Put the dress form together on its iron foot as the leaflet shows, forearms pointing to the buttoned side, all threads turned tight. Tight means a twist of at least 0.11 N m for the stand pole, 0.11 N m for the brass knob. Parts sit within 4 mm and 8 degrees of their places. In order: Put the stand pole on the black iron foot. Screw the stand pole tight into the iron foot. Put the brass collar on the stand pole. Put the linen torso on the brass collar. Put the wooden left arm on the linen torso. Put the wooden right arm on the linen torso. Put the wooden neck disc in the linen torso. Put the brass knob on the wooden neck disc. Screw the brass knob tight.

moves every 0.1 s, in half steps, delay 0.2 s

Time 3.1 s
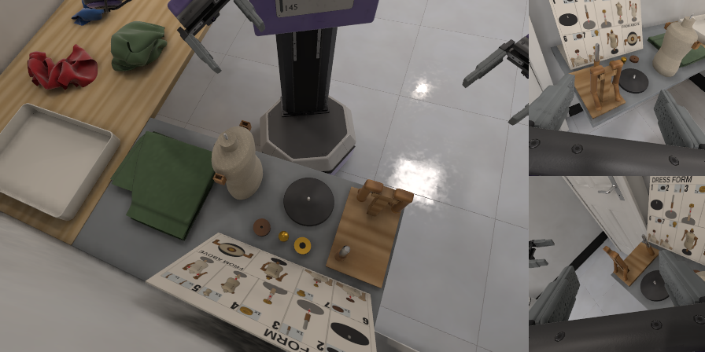C566 R476594349561536429421532448094e380611429 L586620332422539452449503586094e648613439

hold
B505500497
B518500491
B534500483
B542499479
B538499480
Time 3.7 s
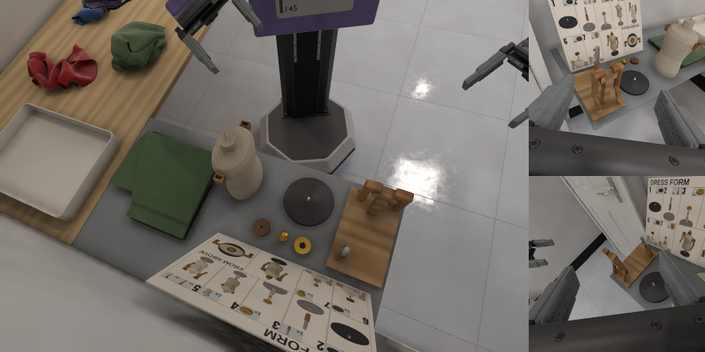C566 R475593346559535428420531449094e380611428 L584620328421539453450503586094e648613435

B525500487
hold
hold
hold
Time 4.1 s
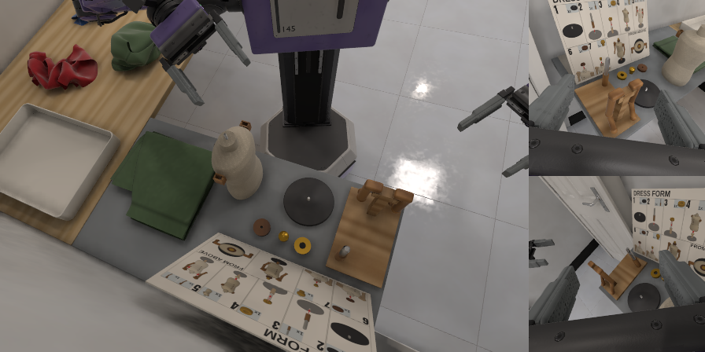C566 R469595331556536426418532453094e378611420 L577621308419539457454502589094e647613413

hold
hold
hold
hold
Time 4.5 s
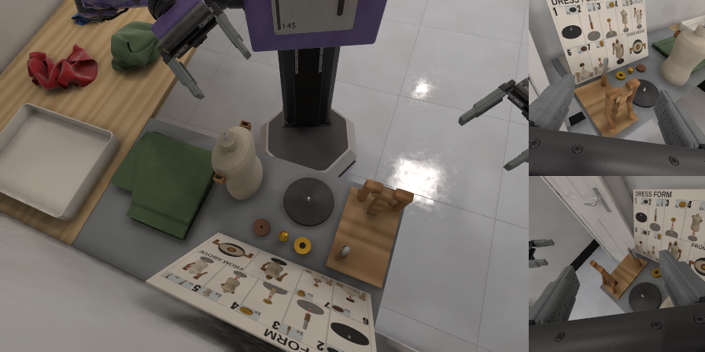C566 R470594334556536425418532453094e378611420 L578620310419539457454503589094e647613413

hold
hold
hold
L487504491504496498500
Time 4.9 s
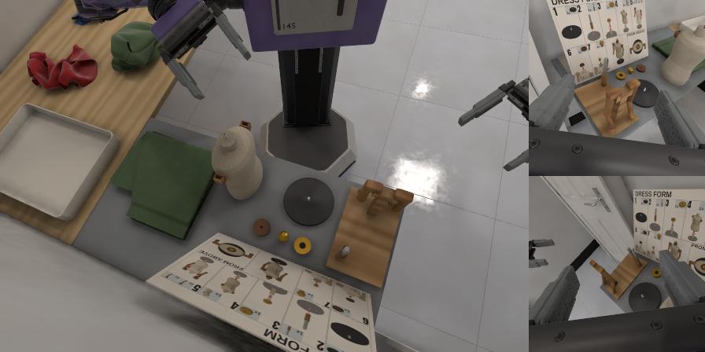C566 R470594334556536425418532453094e378611420 L578620310419539457454503589094e647613413

L475508482510490495500
L458514469518482492500
L445520459524476489494
L438524453529470486500
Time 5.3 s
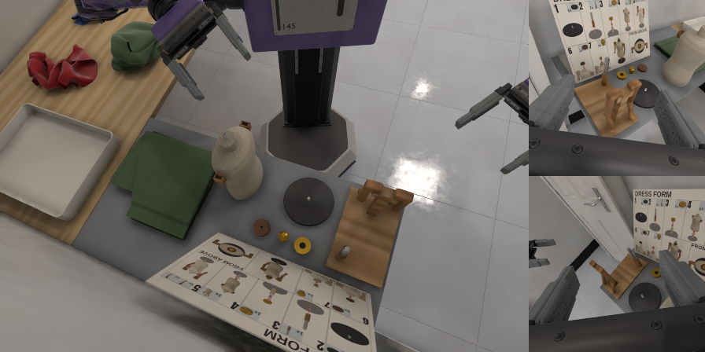C566 R470594334556536425418532453094e378611420 L576621309420541456452501588094e647613412

L433526451531468485491
L433526451532466483500
L435526453533464485493
L438526453535464483500
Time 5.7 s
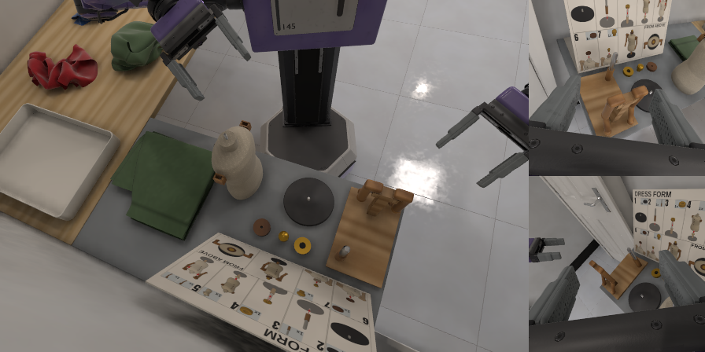C566 R470594333556536425417532453094e378611420 L567625301430553452439492579081e645610402

L439526454535462483493
L440526455535464483500
L441526458533464482494
L443526461533464482500
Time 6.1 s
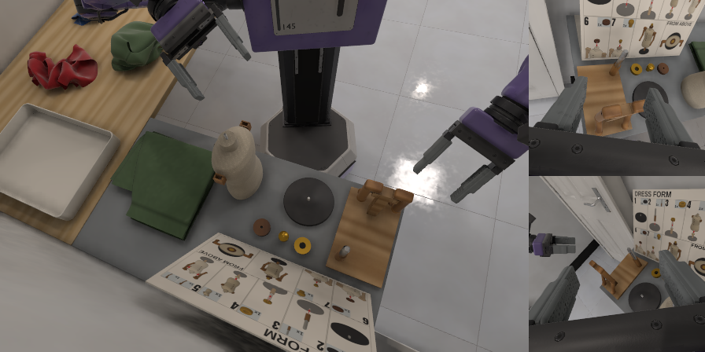C566 R470594333556536425417532453094e378611420 L557629294444568452425484564067e640605388

L443526461533464482493
L445528462535464483500
L445526462535464483493
L444528464535464483500
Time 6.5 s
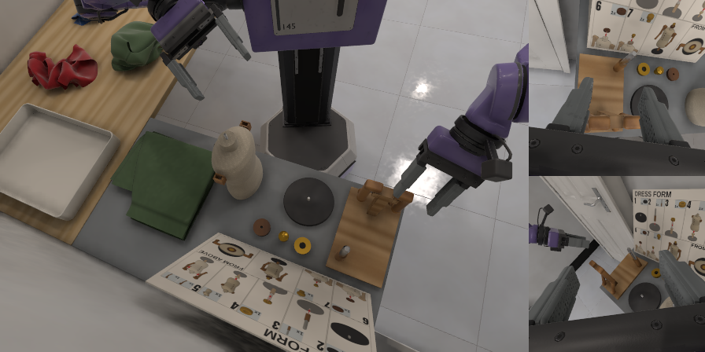C566 R470594333556536425417532453094e378611420 L548633288460580456413481546055e630598374

L444528464533464482497
L442530465532464483500
L442532465532464483500
L439536465533464485500
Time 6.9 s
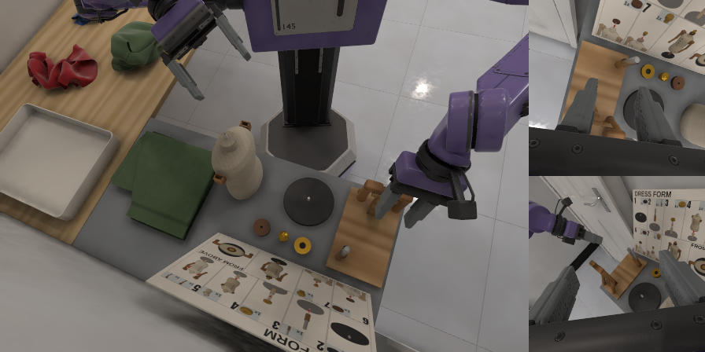C566 R470594333556536425417532453094e378611420 L540638282474591467405483525045e614592362

L439538465535466483500
L441546467535466483500
L444554469532466483500
L454562476531468485500
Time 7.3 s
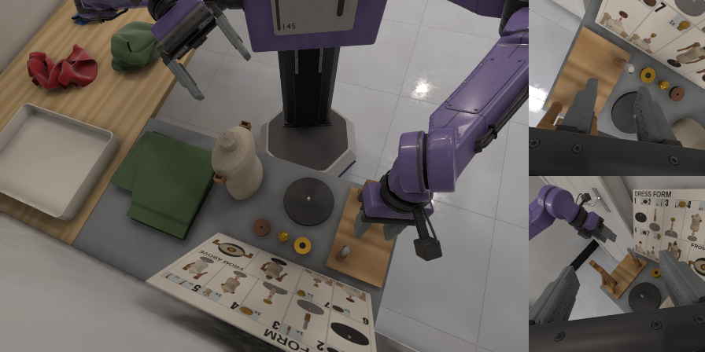C566 R470594333556536425417532453094e378611420 L531643277488597481401488504045e595590353

L463564484526472486500
L477560492519478491500
L487548496512486492500
L496532499
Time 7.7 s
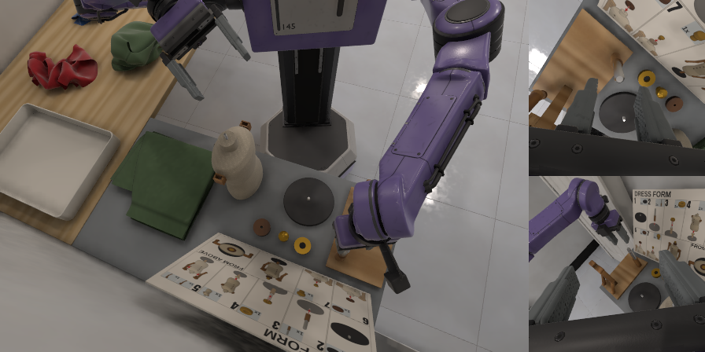C566 R469594333556536425417532453094e378611420 L524653273498600496401497486045e570597348

L499518501503496497500
hold
hold
hold
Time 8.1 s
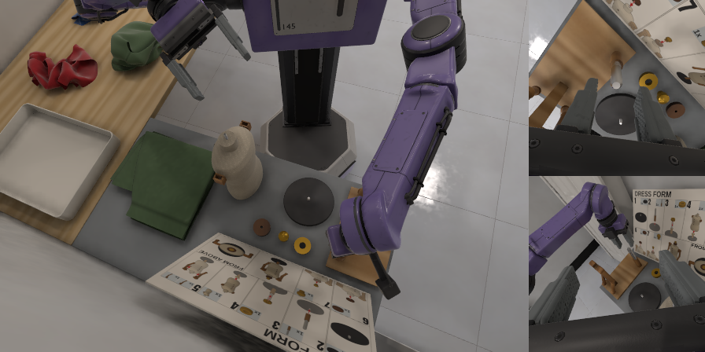C566 R470594333556536425418532453094e378611420 L523658273500600500402500482045e559603349

hold
L501516499
L504536498
L503556500
L503566500
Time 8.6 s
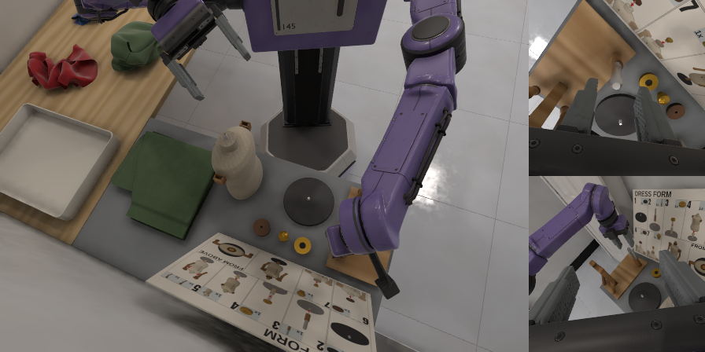C566 R469594334556536425418532453094e378611420 L523659273500600500402500481045e559604349

L500564500
L500554500
L500536500
hold
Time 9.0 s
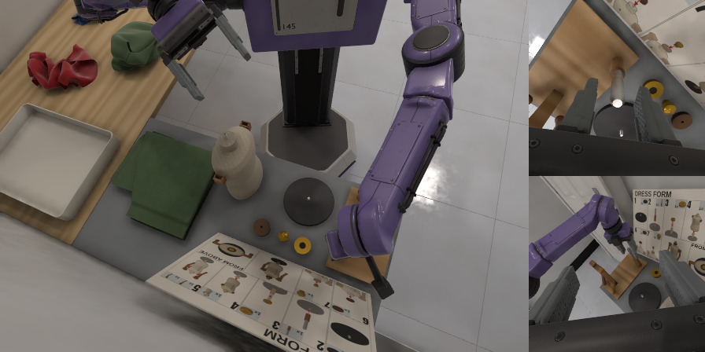C566 R470594333556536425418532453094e378611420 L523668273500600500402500481045e561608348

hold
hold
hold
L500500500500500500460
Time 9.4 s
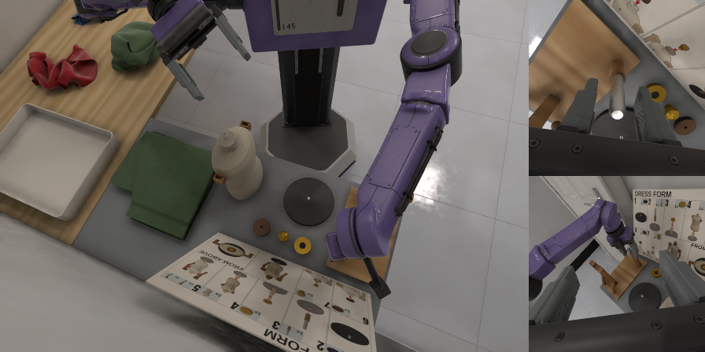C566 R470594333556536425418532453094e378611420 L523672273500600500402500481045e561610348

L500500500500500500460
L500500500500500500473
hold
hold
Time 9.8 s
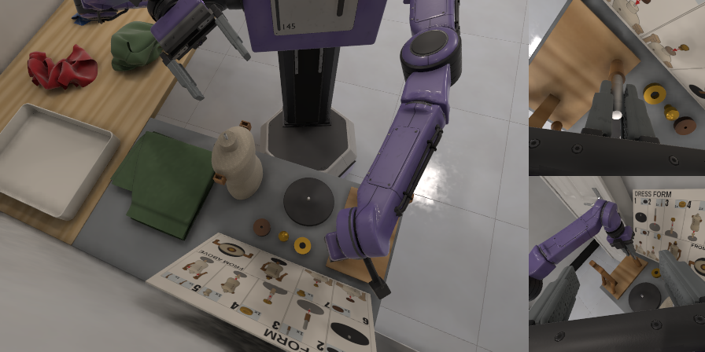C566 R470594333556536425418532453094e378611420 L523672273500600500402500481016e561610348

hold
L500478500
L499458501500498500500
L495438512500490500500
L490432529500480500500
L480432550500468500500
L473438567501458501500
